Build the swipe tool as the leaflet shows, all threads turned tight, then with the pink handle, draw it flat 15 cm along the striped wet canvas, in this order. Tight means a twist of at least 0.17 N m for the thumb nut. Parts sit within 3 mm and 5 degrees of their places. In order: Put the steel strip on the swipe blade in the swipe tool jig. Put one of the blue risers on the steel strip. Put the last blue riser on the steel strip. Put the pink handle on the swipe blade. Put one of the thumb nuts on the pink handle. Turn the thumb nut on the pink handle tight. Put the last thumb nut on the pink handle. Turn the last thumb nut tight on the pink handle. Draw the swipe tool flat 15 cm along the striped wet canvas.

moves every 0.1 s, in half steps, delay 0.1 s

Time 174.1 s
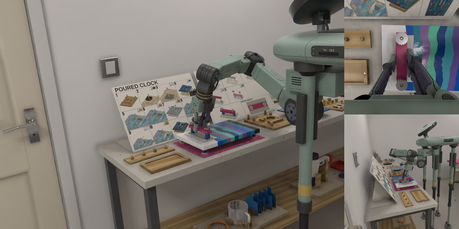C516 R519615600483594529585499552023e586561652

hold
hold
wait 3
R503498501
R505500502500502500500
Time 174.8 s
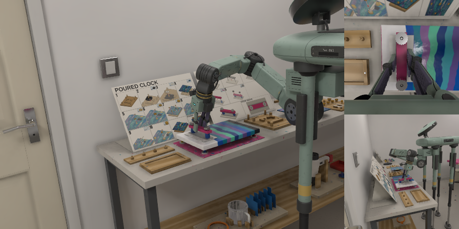C516 R519615601483594529585499552023e587562652

R510500505
R516500509500500500500
R522500513
R525500516
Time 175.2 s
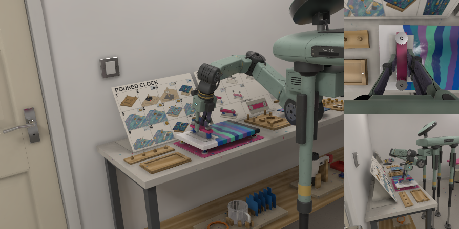C516 R521615602483594529585499552023e589562653

R530500516
R531500518
R533500519
R531500520
